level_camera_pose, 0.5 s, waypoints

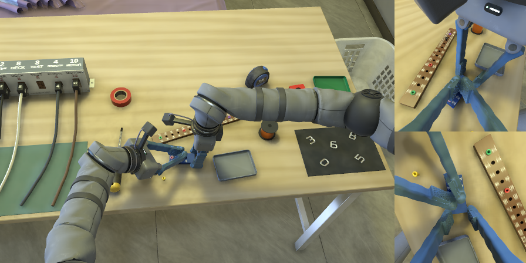R 45 926 510, -8 100 0, -2 0 100, 28. L -1 904 505, 70 57 42, 52 0 -86, 0. Camera 942, 4 84 54, 100 -5 0
R511731377492600500498500600028 L500726376570557542552500414000

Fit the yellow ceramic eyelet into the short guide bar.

R511731377491600500499500600020 L490725362570557542552500414024
